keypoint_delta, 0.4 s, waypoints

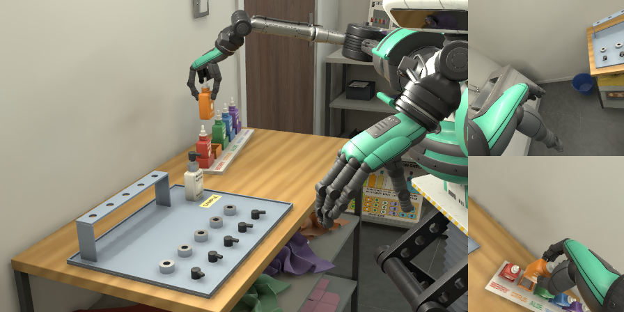R -93 434 1677, 0 100 0, -96 0 28, 26, tips 14 26 124, 23 67 125, 6 66 126, -10 43 56, -22 42 51. L 165 362 766, 0 100 0, 99 0 15, 96, tips 15 12 123, 21 -106 124, 4 -106 125, -13 -107 122, -28 -104 102. Base. Camera 636, -1 34 94, 100 3 0

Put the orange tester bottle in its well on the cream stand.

R507568530488500505515500496t503532488i498484495m499483492r500499500l501499501 L500500500 B500500500
